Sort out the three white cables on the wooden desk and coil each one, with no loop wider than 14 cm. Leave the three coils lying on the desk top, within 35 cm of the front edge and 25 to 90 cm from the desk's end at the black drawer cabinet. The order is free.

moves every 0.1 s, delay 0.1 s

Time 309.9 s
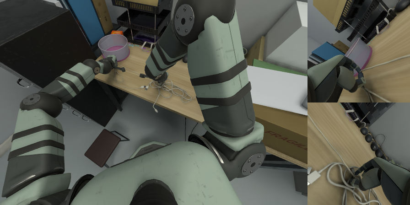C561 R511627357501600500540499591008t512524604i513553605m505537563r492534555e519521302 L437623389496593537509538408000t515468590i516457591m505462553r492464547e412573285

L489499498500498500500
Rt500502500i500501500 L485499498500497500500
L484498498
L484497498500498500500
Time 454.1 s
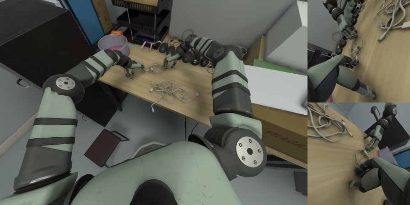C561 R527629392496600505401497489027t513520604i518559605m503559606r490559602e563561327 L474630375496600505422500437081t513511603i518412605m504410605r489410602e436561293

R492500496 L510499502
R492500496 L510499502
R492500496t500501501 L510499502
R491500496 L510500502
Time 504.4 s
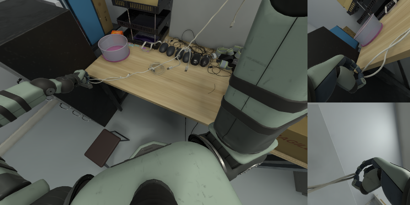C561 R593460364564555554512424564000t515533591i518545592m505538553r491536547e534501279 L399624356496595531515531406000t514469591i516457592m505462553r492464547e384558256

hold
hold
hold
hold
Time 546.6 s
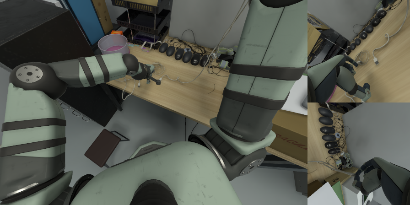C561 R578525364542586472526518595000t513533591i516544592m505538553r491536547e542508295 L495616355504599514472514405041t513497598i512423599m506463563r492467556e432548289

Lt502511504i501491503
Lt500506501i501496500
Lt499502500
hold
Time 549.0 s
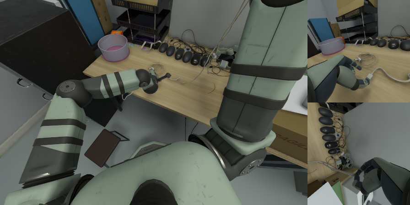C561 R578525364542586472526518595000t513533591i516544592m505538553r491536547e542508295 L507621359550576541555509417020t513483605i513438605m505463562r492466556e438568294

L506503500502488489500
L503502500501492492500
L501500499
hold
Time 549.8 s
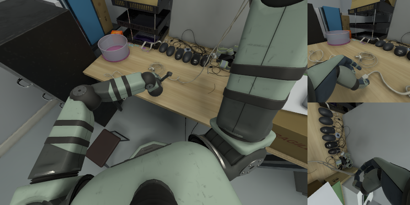C561 R578525364542586472526518595000t513533591i516544592m505538553r491536547e542508295 L509624361553567553570500429020t513483605i513438605m505463562r492466556e444575294

L501512505500498500500
L500510503
L500508501
L500505499
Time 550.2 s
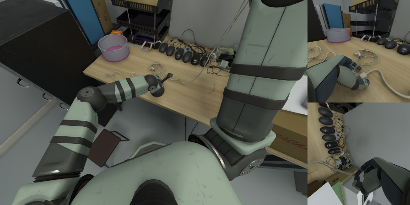C561 R578525364542586472526518595000t513533591i516544592m505538553r491536547e542508295 L510629364551567554572500431020t513483605i513438605m505463562r492466556e446577294

hold
hold
hold
Lt499501500
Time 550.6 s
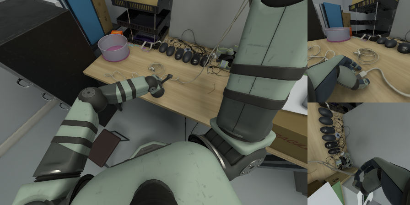C561 R578525364542586472526518595000t513533591i516544592m505538553r491536547e542508295 L510630364552567554572500431020t513483605i513438605m505463562r492466556e446578294

Lt499498500i500501500
Lt499494500i500505500
hold
Lt499494500i500505500
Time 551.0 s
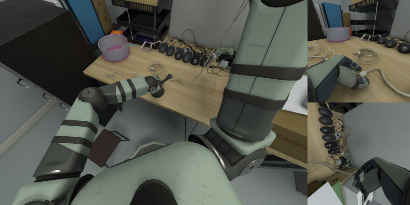C561 R578525364542586472526518595000t513533591i516544592m505538553r491536547e542508295 L510630364552567554572500431014t514479605i513441605m505463562r492466556e446578294

Lt499495500i500505500
Lt499495500i500505500
Lt499494500i500505500
Lt499494500i500505500
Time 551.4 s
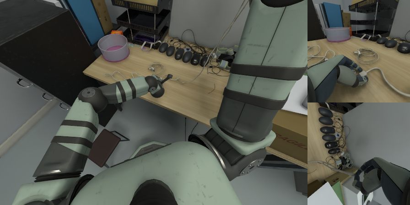C561 R578525364542586472526518595000t513533591i516544592m505538553r491536547e542508295 L510630364552567554572500431007t514474605i513447606m505463562r492466556e446578294

Lt498494499i500505500
Lt499495498i500505498r500500499
Lt500489496i502511496m501500498r500500498
Lt501483493i503517493m501500497
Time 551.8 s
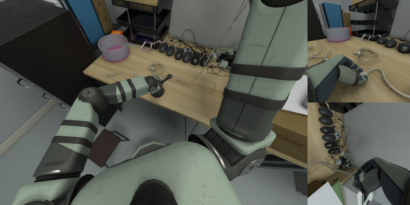C561 R578525364542586472526518595000t513533591i516544592m505538553r491536547e542508295 L510630364552567554572500431005t514473605i513449605m505463562r492466555e446577294

Lt500487495i502511496r500500497
Lt500492498i501507498m500500497
Lm500500497r500500498
Lt500493498r500500498
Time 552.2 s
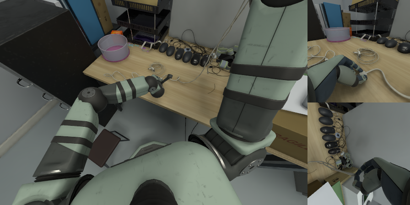C561 R578525364542586472526518595000t513533591i516544592m505538553r491536547e542508295 L510630364552567554572500431004t514472605i513448605m506463558r492466552e446578294

Lm500500497r500500498
R499499498499499500500 L499499499
R499501498497494500500 L499496499500502501500m500500498r500500498
R500504498495489500500e504500501 L498492498500503502500m500500498r500500498
R499506498493486500500e506500502 L497489497501503502500e493497500
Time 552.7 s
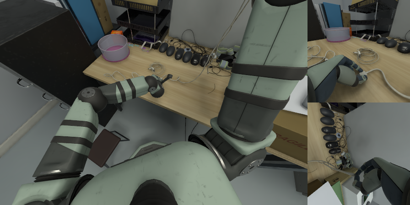C561 R578526364543586472521521596000t513533591i516544592m505538553r491536547e543508295 L510629363552567553571501429004t513472604i513448605m506463555r492466550e445576294

R498505498492485500500e510501503 L496487496501503502500
R499505498492485500500e511501502 L493485495501505503500r500499499
R500505498493486500500e510501501 L490482495502507505500
R499505498493486500500e511502503 L484480492503508506500
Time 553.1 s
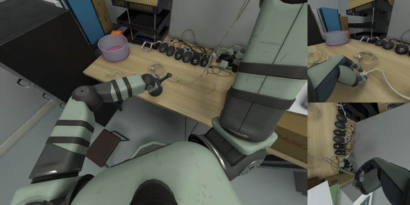C561 R578528364549583472502531595000t513533591i516544592m505538553r491536547e546508295 L508625362552569551567504426004t513472604i513448605m506463554r492466548e442575294

R499505498492486500500e513502504 L480478490503509506500
R499506498492486501500e514503505 L476475488502509506500
R499505498493486501500e513504505 L475475488502508506500
R500502498496491500500e508503504 L484483491502505504500
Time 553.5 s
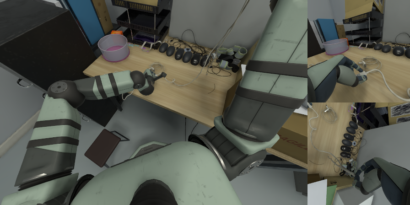C561 R578531364554580473481543588000t513533591i516544592m505538553r491536547e552509296 L499615358552572546555513418004t513472604i513448605m506463554r492465548e427564291

hold
hold
Lt502493498
R499500498
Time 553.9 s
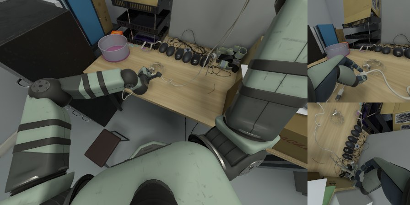C561 R578532364556579474476545586000t513533591i516544592m505538553r491536547e553509296 L496612357551573546552516416004t513472604i513448605m506463554r492465548e425563290

hold
hold
hold
Lt499495499i500503499m500499499r499499499
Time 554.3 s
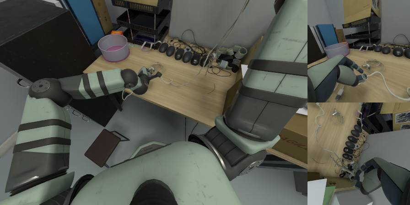C561 R578532364556579474476545586000t513533591i516544592m505538553r491536547e553509296 L496612357551573546552516416000t515466603i514455604m506463554r492465548e425563290

Lt499495499i500503499
Lt498504502i499496502m500501509r500502508
Lt499502502i500499502
Lt499500501
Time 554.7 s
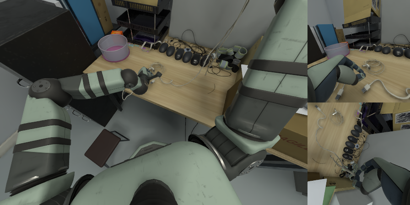C561 R578532364556579474476545586000t513533591i516544592m505538553r491536547e552509296 L496612357551573546552516416000t514466604i514453605m506464557r491466551e425563290

Lt499496500i500504500
Li500505500
Lt500496499i500504499m500500499
Lt501490496i502511496m500500498r500500498
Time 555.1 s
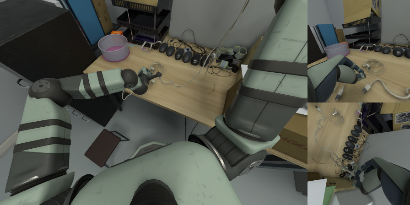C561 R578532364556579474476545586000t513533591i516544592m505538553r491536547e552509296 L496612357551573546552516416000t512465605i514455606m506464563r492467556e425563290

Lt502485494i503514494m500500497
Lt501491497i501507498r500500498
Lt500508502i498489502m499500500
Lt499527503i497470502r500500501
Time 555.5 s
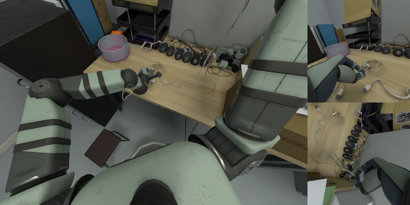C561 R578532364556579474476545586000t513533591i516544592m505538553r491536547e552509296 L496612357551573546552516416000t513463604i517455606m506464560r492466554e425563290

Lt499537502i498462500m500500502
Lt500540498i499464496r500500502
hold
Lt501515496
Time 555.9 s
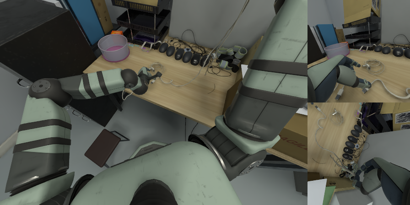C561 R578532364556579474476545586000t513533591i516544592m505538553r491536547e552509296 L496612357551573546552516416048t512500606i513417606m505464562r492467555e425563290

hold
Lt500503499
hold
hold
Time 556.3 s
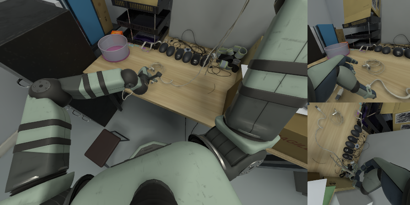C561 R578532364556579474476545586000t513533591i516544592m505538553r491536547e552509296 L496612357551573546552516416062t512511603i513411603m505464562r492467556e425563290

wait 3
L501503501495501504500t500493502i499508502
L502508502490502509500t500490500i499511498
L503510503488502511500t500487495i500514493
L504510503488502511500t500487489i500512488
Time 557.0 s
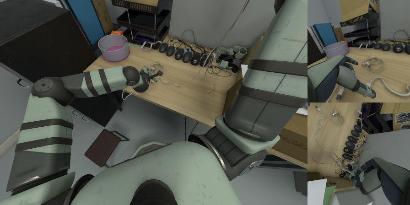C561 R578532364556579474476545586000t513533591i516544592m505538553r491536547e553509296 L497615357546581538550512414049t512504604i512420604m505464562r492467556e431561292

L503509502488502511500t501489487i501510489
L503509502489502511500t501491491i501509494
L502509502490502510500t501491495i501510497
L502509501491502508500t501490498i501506499
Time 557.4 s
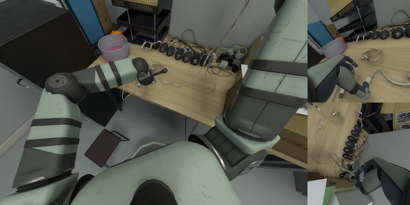C561 R578532364556579474476545586000t513533591i516544592m505538553r491536547e552509296 L498620359532592522546505411029t513490592i513434592m505464562r492467556e441559293

L501509501494501505500t500497499i501504499
L500509500i500501500
L500508500t500499500i500502500
L500508499
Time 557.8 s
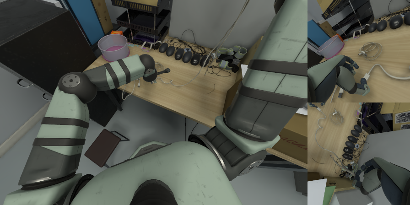C561 R578532364556579474476545586000t513533591i516544592m505538553r491536547e552509296 L498624359527595515544501410021t514485590i514439591m505464562r492467556e445560293

L500508499t500497500
L500508499t500498499i501504499r500500499
Lt500499500i500500501r500499500
Lt500499500i500501500
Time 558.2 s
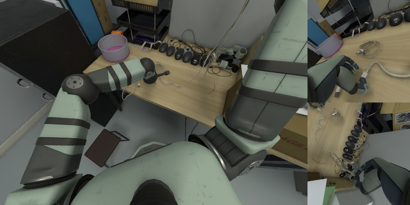C561 R578532364556579474476545586000t513533591i516544592m505538553r491536547e552509296 L498628359527595515544501410017t514482590i514442591m505464562r492466555e446562294

L499499499i499498501
hold
Li500499500r500501500
hold
L500503500501498500500
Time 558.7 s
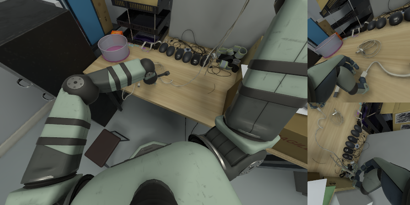C561 R578532364556579474476545586000t513533591i516544592m505538553r491536547e552509296 L498628359527595515544501410017t514481590i514440592m505464562r492466556e445562294

L501509501502495500500
L502513501502495501500
L501513500
L500509499
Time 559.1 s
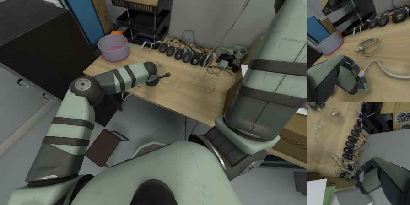C561 R578532364556579474476545586000t513533591i516544592m505538553r491536547e552509296 L499633360525595518549504413017t514481590i514440591m505464562r492467555e449565294

hold
hold
hold
hold
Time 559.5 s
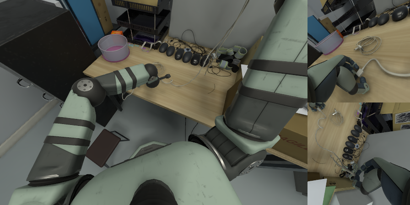C561 R578532364556579474476545586000t513533591i516544592m505538553r491536547e552509296 L499634360525595518549504413016t514481590i514440591m505464562r492467555e449566294

hold
Lt500497500i500503500
Lt500495500i500505500
hold
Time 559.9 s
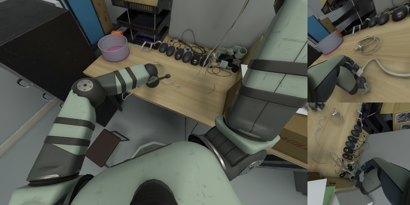C561 R578532364556579474476545586000t513533591i516544592m505538553r491536547e552509296 L499634360525595518549504413015t514480590i514442591m505464562r492467555e449566294

Li501505500
Li501505500
Lt500498500i501505500
Li500505500
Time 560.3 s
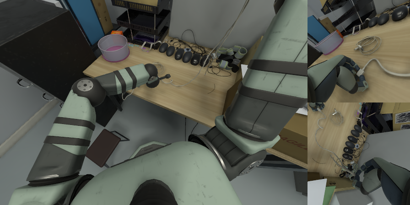C561 R578532364556579474476545586000t513533591i516544592m505538553r491536547e552509296 L499634360525595518549504413008t515476590i515447592m505464562r492467555e449566294

Lt499500500i500501499
Lt500496498i501504497m500500499r500499498
Lt501492497i502507495m500500497r500500497
Li502508496
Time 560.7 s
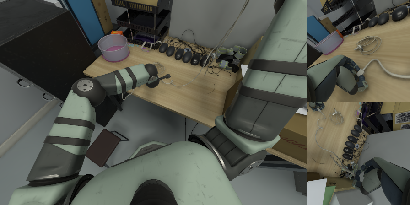C561 R578532364556579474476545586000t513533591i516544592m505538553r491536547e552509296 L499634360525595518549504413006t514475589i516450591m506464561r492466554e449566294

Lt501494499i501506498m500500497r500500498
Lt501497499i500503499m500500497r500500498
Lr500500498
Lm500500497r500500498
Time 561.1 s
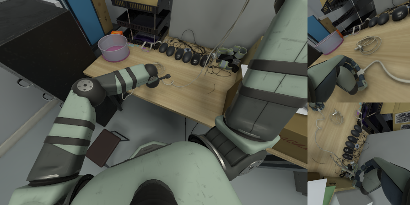C561 R578532364556579474476545586000t513533591i516544592m505538553r491536547e552509296 L499634360525595518549504413005t515474590i516450591m506464557r492466551e449566294

Li500504499r500500498
hold
Re498500500 Lm500499498r500499498
Re491497495
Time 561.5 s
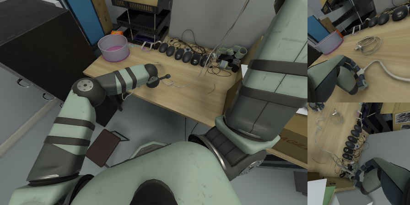C561 R578532364556579474476545586000t513533591i516544592m505538553r491536547e552509296 L499634360525595518549504413005t515474590i515450592m506463555r492466549e449566294

Re486495492
Re486494491
R499499499e487495492 Li501504498r500499499
Re489496492
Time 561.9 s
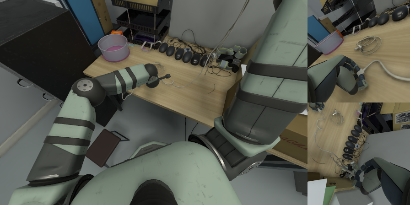C561 R578532364556579474476545586000t513533591i516544592m505538553r491536547e546506292 L499634360525595518549504413006t515474590i515450592m506463554r492465548e449566294

Re491497493
hold
R500499498500500499500e495498496
Re494498495
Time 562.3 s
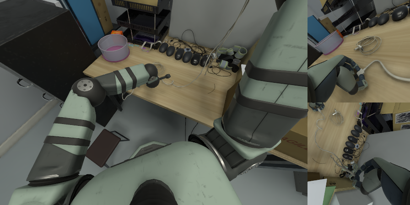C561 R578532364556579474476545586000t513533591i516544592m505538553r491536547e543504288 L499634360525595518549504413006t515474590i515450592m506463554r492464547e449566294

Rt502509495i501492495
R499499499501500499500i501493495
R500499499
Ri498493496
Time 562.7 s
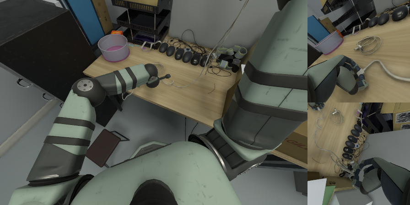C561 R578532364556579475476545586000t515533592i519544592m505538553r491536547e542504287 L499634360525595518549504413006t515474590i515450592m506463554r492464547e449566294

Rt500509495
hold
R500499498499498500500 L499497499
R499501498497494500500i501493495 L498492499500501500500
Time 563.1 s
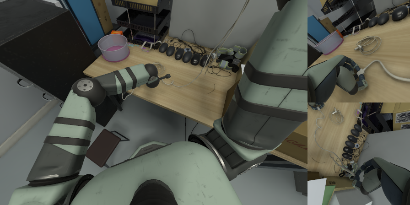C561 R578532364557578475475546586000t513533592i516544592m505538553r491536547e542504287 L499634360525595518549504413006t515474590i515450592m506463554r492464547e449566294

R499502498495490501500 L497487498501503500500
R498503498494489501500 L495484496503505502500
R498503498495489501500e505501503 L490480495506508503500e479490498
R498504498495489501500 L484476492509511505500e468487496
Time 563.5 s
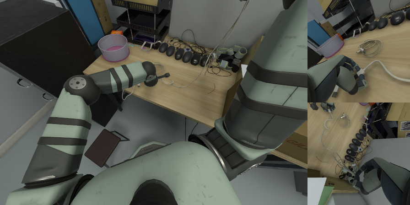C561 R578533364559577477462551577000t513533592i516544592m505538553r491536547e545504288 L497627359524595521542509410006t515474590i515450592m506463554r492464547e443562293

R497504497495489501500 L478472489511512505500
R497504497495490500500 L475469488512513506500
R498504498495490501500e502503505 L474468488510511506500
R497505498495489501500 L474467489507507505500
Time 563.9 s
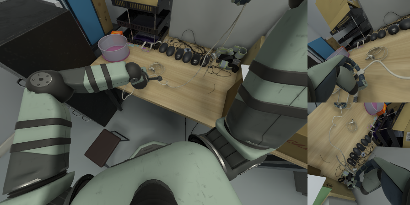C561 R578535365562576481451556567000t513533592i516544592m505538553r491536547e547504288 L487615355521593532524526407006t515474590i515450592m506463554r492464547e427553289

R496506496494488501500t503509494i502492495 L473466490505504505500
R497506497494489501500t502509495 L471464491504503506500
R497506498495490501500 L470463491504502506500
R497506498495489500500i502493495 L469461491505503505500e472484478
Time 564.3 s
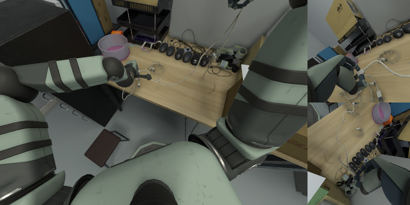C561 R576538364563576485440560553000t513533592i516544592m505538553r491536547e549504289 L474600352515592537517535408006t515474590i515450592m506463554r492464547e416543281

R496506498495489500500 L468460491504503505500
R495506498495489501500 L466460491504503505500
R495506498494489501500 L467460490504503506500
R495506497494489501500 L467461489505503506500
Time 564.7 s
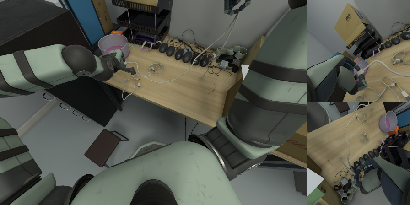C561 R575541364564576489433563539000t515533592i518544592m505538553r491536547e550505290 L462585349510590542511541409006t515474590i515450592m506463554r492464547e407538273

R493507497494488502500 L467461488505503505500e474494469
R490507496494488502500 L467462488504502505500e476497470
R487507497494488502500 L466463487503502505500e479498469
R486508497494488502500 L465462486503502505500e480499468
